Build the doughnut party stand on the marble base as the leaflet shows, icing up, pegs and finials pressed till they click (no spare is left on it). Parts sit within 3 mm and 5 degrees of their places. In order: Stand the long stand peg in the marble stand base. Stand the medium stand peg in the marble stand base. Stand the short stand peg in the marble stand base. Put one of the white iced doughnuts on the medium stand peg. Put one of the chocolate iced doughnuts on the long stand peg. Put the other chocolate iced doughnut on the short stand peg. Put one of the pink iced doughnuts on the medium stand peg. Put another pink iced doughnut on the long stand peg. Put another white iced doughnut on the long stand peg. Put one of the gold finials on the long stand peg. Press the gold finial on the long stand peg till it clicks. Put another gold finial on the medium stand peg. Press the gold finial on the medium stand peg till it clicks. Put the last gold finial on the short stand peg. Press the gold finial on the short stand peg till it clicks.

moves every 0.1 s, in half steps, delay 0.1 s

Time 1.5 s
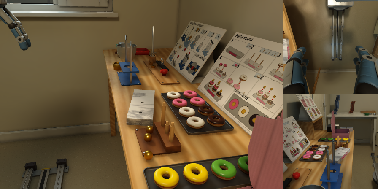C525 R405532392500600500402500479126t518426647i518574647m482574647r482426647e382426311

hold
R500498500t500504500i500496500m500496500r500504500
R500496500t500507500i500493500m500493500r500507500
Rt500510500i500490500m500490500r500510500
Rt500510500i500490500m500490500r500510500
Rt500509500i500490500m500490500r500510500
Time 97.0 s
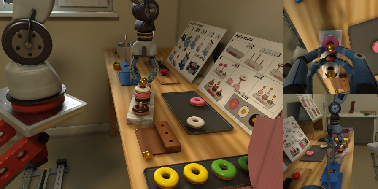C525 R503576455500600500600499493026t518479647i518522647m482521646r482480646e454435431

R500500500
hold
hold
hold
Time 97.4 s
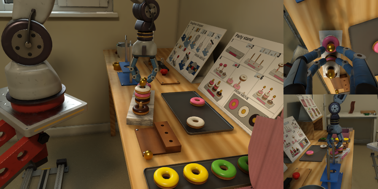C525 R503576455500600500600500493026t518479647i518522647m482521646r482480646e455435431

Rt500505500i500496500m500498501r500503501
Rt500506500i500492500m500494501r500506501
R500498498t500506499i500494499m500491500r500506500
Rt500506500i500494500m500494500r500506500
R500500500t500503499r500503499
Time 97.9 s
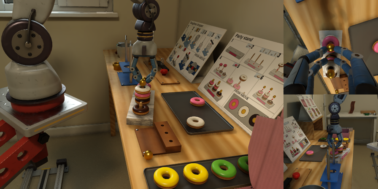C525 R503576454500600500600500493015t518485647i518516647m482515647r482485647e455435431

Rt500507497i500489496m500490496r500511496
R500506500t500505497i500491496m500492496r500508496
R498514498t500506498i500490496m500493497r500508497
R496522498i500493498r500503499
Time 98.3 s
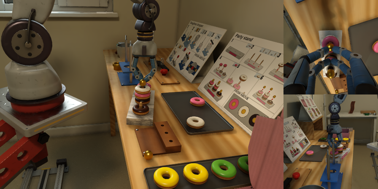C525 R503576454500600500600500493007t518489645i518512645m482507644r482493644e455435431

R494526498
R496526498
hold
hold
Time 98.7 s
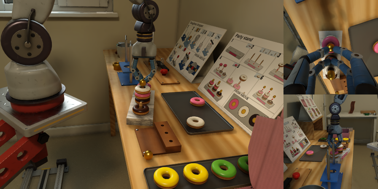C525 R503577454501600501600500493008t518490644i518513645m482507644r482493644e455435431

hold
R498518498t500502500i500495499m500499500r500501500
R500512500t500499500i500499500m500499500r500501500
R500514500i500501500m500501500r500499500
R500518500t500499500
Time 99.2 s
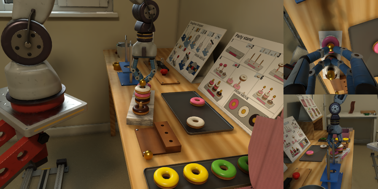C525 R503577455500600501600500493008t518490644i518514645m482507644r482493644e455435431

R500518498t500498501i500502501m500502500r500498500
R500518498m500502500
Rt500492502i500503500m500506500r500494500
Rt500488504i500506500m500510501r500490501
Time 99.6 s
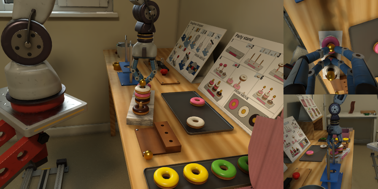C525 R503577455500600501600500493011t518490642i518517646m482509644r482492644e456436431

Rt500487504i500506500m500510502r500490502
Rt500490503i500505500r500492502
Rt500499500i500501500m500504501
Rt500503500i500498501r500497501
